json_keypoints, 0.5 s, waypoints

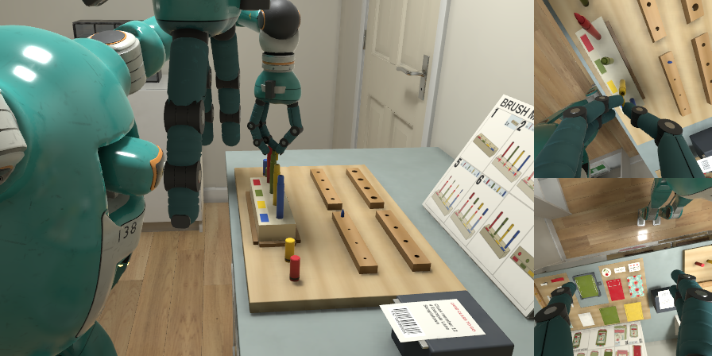R 321 -354 373, 0 0 -100, 0 100 0, 126, tips 0 -75 146, 12 74 147, -12 74 147. L 363 229 191, 0 0 -100, 93 -38 0, 3, tips 0 8 145, 12 -8 144, -12 -18 147. Base. Camera 378 -688 493, -3 93 -37, 100 4 1
{"right": {"points": [320.9, -354.5, 493.4, 320.8, -427.2, 373.2, 321.1, -281.1, 373.6], "thumb": [0.0, -74.9, 145.6], "index": [11.5, 73.7, 146.7], "middle": [-11.5, 73.7, 146.7]}, "left": {"points": [363.2, 229.7, 311.2, 374.0, 224.9, 191.2, 352.7, 233.6, 191.2], "thumb": [0.0, 7.5, 144.8], "index": [11.5, -7.5, 144.3], "middle": [-11.5, -17.8, 146.8]}, "base": [0.0, 0.0, 0.000]}

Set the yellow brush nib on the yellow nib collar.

{"right": {"points": [321.1, -354.6, 493.2, 321.0, -427.4, 373.0, 321.2, -281.3, 373.4]}, "left": {"points": [363.5, 230.2, 298.3, 373.3, 225.9, 178.4, 354.3, 233.7, 178.3], "thumb": [0.0, 5.5, 144.1], "index": [11.5, -4.1, 142.7], "middle": [-11.5, -17.9, 146.8]}, "base": [-0.1, 0.1, 0.000]}
